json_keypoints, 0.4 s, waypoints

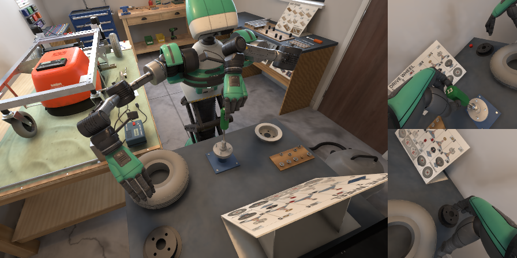R 598 -459 191, 0 0 -100, 89 46 0, 96, tips 15 -10 124, 21 99 126, 4 104 126, -12 104 122, -28 102 103. L 501 -121 278, 1 -10 -100, -95 31 -4, 13, tips 16 -28 124, 15 -67 125, 7 -45 62, -10 -43 56, -22 -42 51. Base. Camera 950 -368 690, -70 19 -69, 33 94 -7
{"right": {"points": [598.4, -459.6, 311.0, 546.9, -486.4, 191.1, 649.5, -432.6, 190.9], "thumb": [14.8, -9.6, 123.8], "index": [20.5, 99.0, 126.2], "middle": [4.1, 103.6, 125.6], "ring": [-12.4, 103.9, 122.0], "little": [-28.1, 102.4, 103.4]}, "left": {"points": [500.2, -108.7, 397.5, 485.2, -115.6, 277.5, 516.7, -125.8, 278.7], "thumb": [15.9, -27.9, 124.2], "index": [15.3, -66.9, 125.3], "middle": [6.8, -45.2, 62.5], "ring": [-10.0, -42.8, 55.9], "little": [-22.0, -42.1, 50.6]}, "base": [0.0, 0.0, 0.000]}

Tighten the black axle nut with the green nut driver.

{"right": {"points": [599.2, -459.8, 310.5, 547.6, -486.6, 190.6, 650.3, -432.8, 190.4], "thumb": [15.3, -10.1, 123.4], "index": [20.7, 103.3, 124.7], "middle": [4.2, 103.7, 125.5], "ring": [-12.4, 104.0, 122.0], "little": [-28.0, 102.5, 103.4]}, "left": {"points": [499.5, -108.9, 406.3, 490.9, -118.3, 286.5, 510.7, -121.6, 287.0], "thumb": [15.9, -40.9, 121.2], "index": [17.3, -53.1, 121.4], "middle": [6.9, -45.2, 62.4], "ring": [-10.1, -43.0, 55.7], "little": [-21.6, -42.1, 50.6]}}
